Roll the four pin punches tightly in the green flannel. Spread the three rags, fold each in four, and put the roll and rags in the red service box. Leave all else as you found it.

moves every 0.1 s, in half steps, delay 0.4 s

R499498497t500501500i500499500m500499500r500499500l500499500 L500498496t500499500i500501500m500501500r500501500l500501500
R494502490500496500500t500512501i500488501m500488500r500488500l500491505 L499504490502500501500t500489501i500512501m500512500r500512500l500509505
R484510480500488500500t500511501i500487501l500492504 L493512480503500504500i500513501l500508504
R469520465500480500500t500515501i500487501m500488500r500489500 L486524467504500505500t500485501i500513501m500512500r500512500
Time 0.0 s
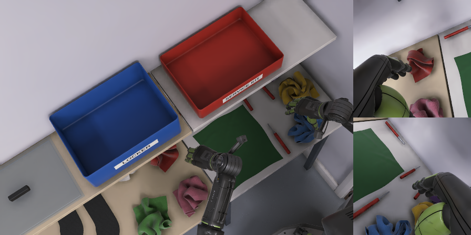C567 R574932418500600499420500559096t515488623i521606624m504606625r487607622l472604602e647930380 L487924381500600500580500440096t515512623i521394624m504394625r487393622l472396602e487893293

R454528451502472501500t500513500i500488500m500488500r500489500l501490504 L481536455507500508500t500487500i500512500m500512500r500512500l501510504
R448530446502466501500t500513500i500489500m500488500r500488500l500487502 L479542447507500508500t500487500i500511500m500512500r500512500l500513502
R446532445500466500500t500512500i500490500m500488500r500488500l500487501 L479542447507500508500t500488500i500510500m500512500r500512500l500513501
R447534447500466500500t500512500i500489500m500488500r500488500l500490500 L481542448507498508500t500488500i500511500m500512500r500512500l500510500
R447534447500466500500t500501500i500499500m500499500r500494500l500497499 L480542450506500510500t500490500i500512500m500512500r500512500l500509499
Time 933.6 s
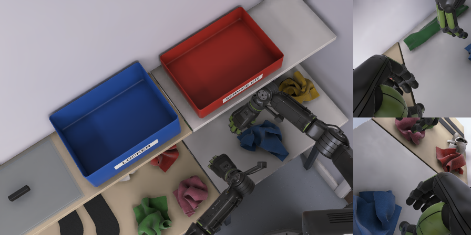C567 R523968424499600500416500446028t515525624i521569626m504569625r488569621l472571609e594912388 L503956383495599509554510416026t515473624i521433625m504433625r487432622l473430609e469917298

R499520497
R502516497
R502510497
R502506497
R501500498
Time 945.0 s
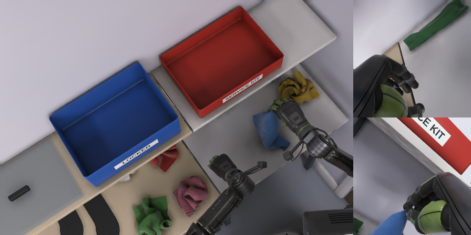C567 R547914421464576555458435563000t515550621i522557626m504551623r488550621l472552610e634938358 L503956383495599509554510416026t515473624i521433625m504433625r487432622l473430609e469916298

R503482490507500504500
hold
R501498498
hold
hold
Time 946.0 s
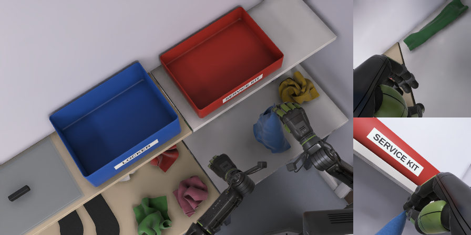C567 R548899414456556570470417547000t515550621i522557626m504551623r488550621l472552610e632942351 L503956383495599509554510416026t515473624i521433625m504433625r487432622l473430609e469916298

hold
hold
hold
hold
hold
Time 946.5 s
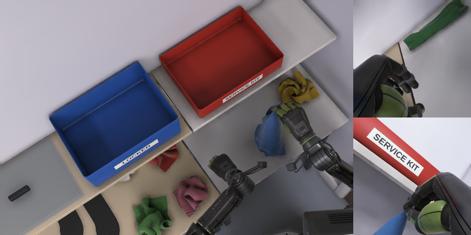C567 R548899414456556570470417547000t515550621i522557626m504551623r488550621l472552610e632942351 L503956383495599509554510416026t515473624i521433625m504433625r487432622l473430609e469916298

hold
hold
hold
hold
hold
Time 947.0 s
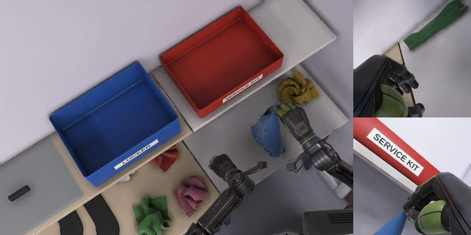C567 R548899414456556570470417547000t515550621i522557626m504551623r488550621l472552610e632942351 L503956383495599509554510416026t515473624i521433625m504433625r487432622l473430609e469916298

hold
hold
hold
hold
hold
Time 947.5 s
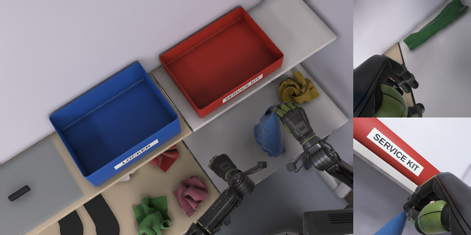C567 R548899414456556570470417547000t515550621i522557626m504551623r488550621l472552610e632942351 L503956383495599509554510416026t515473624i521433625m504433625r487432622l473430609e469916298

hold
hold
hold
hold
hold
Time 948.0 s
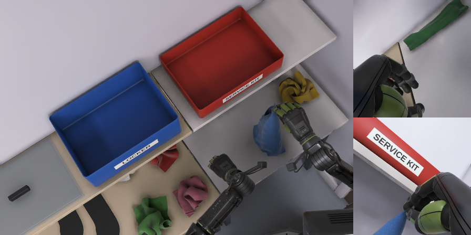C567 R548899414456556570470417547000t515550621i522557626m504551623r488550621l472552610e632942351 L503956383495599509554510416026t515473624i521433625m504433625r487432622l473430609e469916298

hold
hold
hold
hold
hold
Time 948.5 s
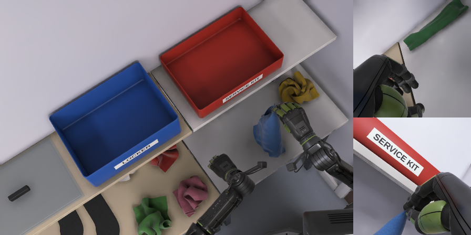C567 R548899414456556570470417547000t515550621i522557626m504551623r488550621l472552610e632942351 L503956383495599509554510416026t515473624i521433625m504433625r487432622l473430609e469916298

hold
hold
hold
hold
hold
L503498499503500495500t500510500i500490500m500490500r500490500l500490500
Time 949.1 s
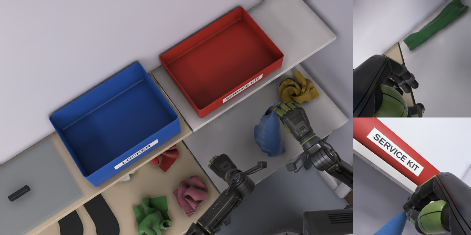C567 R548899414456556570470417547000t515550621i522557626m504551623r488550621l472552610e632942351 L503956383495599509554510416026t515473624i521433625m504433625r487432622l473430609e469916298

L503500502507502488500t500511500i500489500l500489500
L507502504511502481500
L510504503514502476500
L509502505516502472500
L510504506514502471500
L510504506514500471500
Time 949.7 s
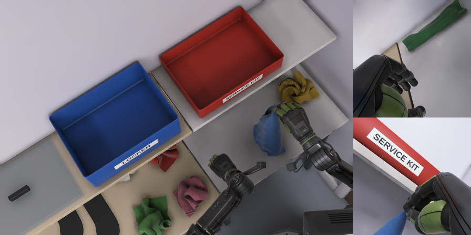C567 R548899414456556570470417547000t515550621i522557626m504551623r488550621l472552610e632942351 L503956383499599511554510416040t515480624i521426625m504425625r487425622l473423610e469917297

L510504506516500472500
L511506504515502474500
L512504507515502474500e498508476
L512504507516502472500
L510506506514502471500
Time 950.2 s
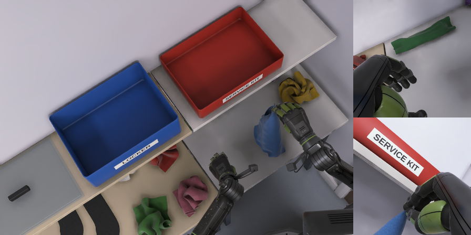C567 R548899414456556570470417547000t515550621i522557626m504551623r488550621l472552610e632942351 L507957386525594524555507417047t515484624i521422625m504423625r487422622l473420609e468920288

L512506507514502471500
L515506506516502472500
L513506505515500474500
L510508506515500474500
L510506506512502479500
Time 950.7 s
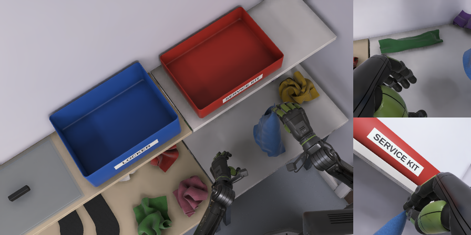C567 R548899414456556570470417547000t515550621i522557626m504551623r488550621l472552610e632942351 L511958388548580535555503416047t515484624i521422625m504423625r487422622l473420609e468923281

L508502502509502484500
L504498500505500491500
hold
hold
hold
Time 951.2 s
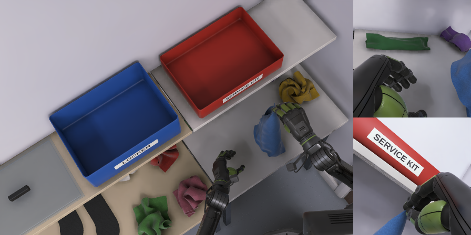C567 R548899414456556570470417547000t515550621i522557626m504551623r488550621l472552610e632942351 L515960391565562543554501416047t515484624i521422625m504423625r487422622l473420609e470927277

hold
R500498496502496501500 L499496502500506500500
R499498493502492501500 L494494503500512500500
R500498491500486500500 L488494505500516500500
R499498490500484500500 L485492506500520500500
R500498491500484500500 L484490507500520500500
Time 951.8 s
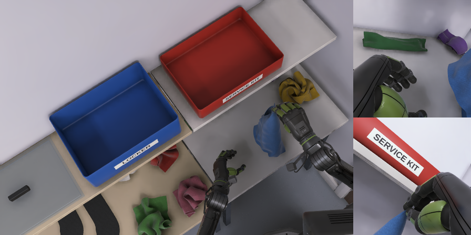C567 R548899414456556570470417547000t515550621i522557626m504551623r488550621l472552610e632942351 L516960391569558544554501416047t515484624i521422625m504423625r487422622l473420609e471927277

R500498491500486500500 L487490507500518500500
R500496491500488500500 L491492504500516500500
R500496491500488500500 L488492505498514499500e481376583
R500498491500486500500 L484492505498514499500e500386582
R500498491499486502500 L484494505499516502500e514410570
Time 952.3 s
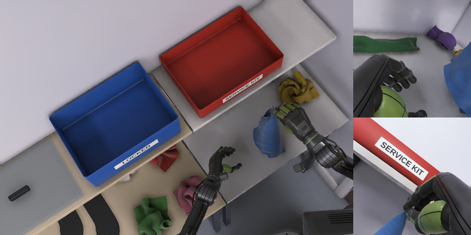C567 R547899412448556564464417543000t515550621i522557626m504551623r488550621l472552610e640938354 L513959393575557533540501408047t515484624i521422625m504423625r487422622l473420609e460912286

R500498491499486502500 L487494507499520502500e525436562
R499498490500482500500 L489492508500522500500e531456556
R497496489503482499500 L491492511500522500500e531476547
R498498487502482501500 L497494514500522500500e530496540
R498498487500482500500 L500494516500524500500e532506536
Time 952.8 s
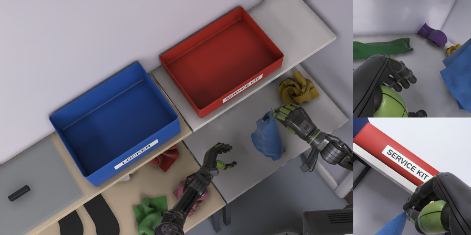C567 R547899410439556556459417538000t515550621i522556625m504551623r488550621l472552610e648933357 L508957395579557521525500403047t515484624i521422625m504423625r487422622l473420609e456884305

R500496488500482500500 L501492519500524500500e534512533
R497498489500480500500 L501494519500522500500e534524530
R497498489500480500500 L502494517500522500500e535528527
R497498489500482500500 L502494517500522500500e540536527
R499496497500500500500 L500498496500496500500e497498498
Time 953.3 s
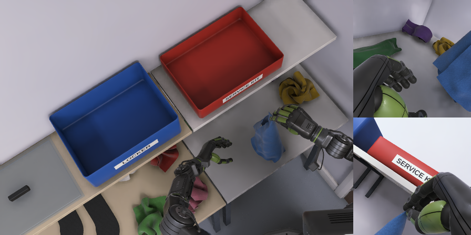C567 R546899407430556546453417530000t515550621i522556625m504551623r488550621l472552610e657925361 L507955398582557503503500400047t515484624i521422625m504423625r487422622l473420609e464878317

R501498498
hold
hold
hold
R501498498
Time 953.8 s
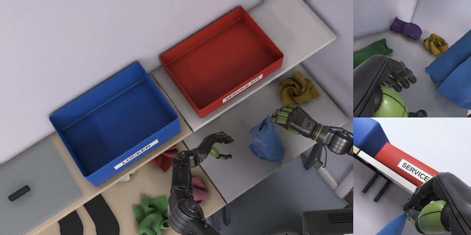C567 R545899406427556540451417527000t514550621i522555625m504551623r488550621l472552610e662919364 L507955400582557494493500400047t515484624i521422625m504423625r487422622l473420609e471882323

hold
hold
hold
hold
hold
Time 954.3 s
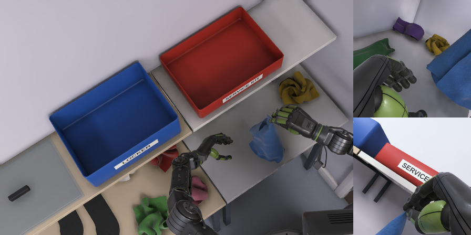C567 R545899405427556540451417527000t514550621i522555625m504551623r488550621l472552610e662919365 L507955400582557495494500400047t515484624i521422625m504423625r487422622l473420609e469881322

hold
hold
hold
hold
hold
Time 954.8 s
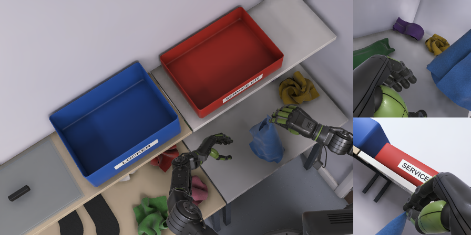C567 R545899405427556540451417527000t514550621i522555625m504551623r488550621l472552610e662919365 L507955400582557495494500400047t515484624i521422625m504423625r487422622l473420609e469881322

hold
hold
Re485522487
Re472540475
Re467544473
Re466544472
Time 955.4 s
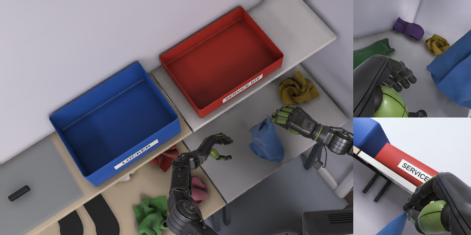C567 R545899405427556540451417527000t514550621i522555625m504551623r488550621l472552610e662919365 L507955400582557495494500400047t515484624i521422625m504423625r487422622l473420609e469881322

Re459546470
R500498496e454546467
Re446546465
Re438544463
Re451530473
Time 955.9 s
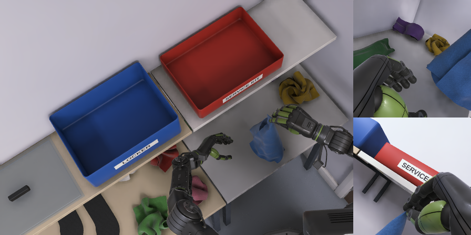C567 R545899406427556540451417527000t514550621i522555625m504551623r488550621l472552610e655928358 L507955400582557495494500400047t515484624i521422625m504423625r487422622l473420609e469881322

hold
hold
hold
hold
R499498497
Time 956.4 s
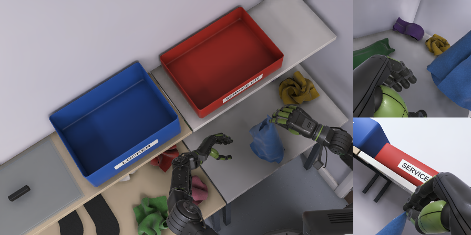C567 R545899405427556540451417527000t514550621i522555625m504551623r488550621l472552610e642939349 L507955400582557495494500400047t515484624i521422625m504423625r487422622l473420609e469881322

hold
hold
hold
hold
L508496502501506503500t500497501i500502500m500503500r500503500l500501500
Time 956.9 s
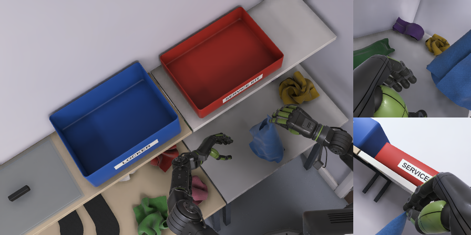C567 R545899406427556540451417527000t514550621i522555625m504551623r488550621l472552610e641940349 L507955400582557495494500400047t515484624i521422625m504423625r487422622l473420609e469881322

L516496509502512508500t500494501i500505500m500505500r500506500l500504500
L525496516503516511500m500505500e528512523
L531496522504520514500t500495500i500505500m500504500l500504500e537518528
L536498522503522515500t501493498i500504499l500504500e546522533
L538498521503524515500t500499499i500501500e554524530
